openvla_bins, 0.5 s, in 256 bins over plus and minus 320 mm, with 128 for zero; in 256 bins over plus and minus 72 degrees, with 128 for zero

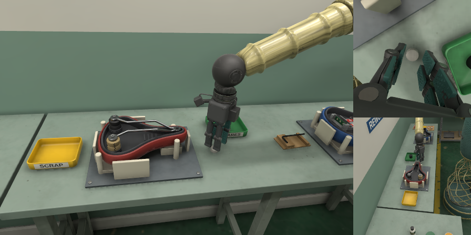R 125 70 753, -5 84 55, 58 -42 70, 34. Camera 511, 5 -83 -56

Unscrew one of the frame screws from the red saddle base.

108 97 103 121 172 153 76
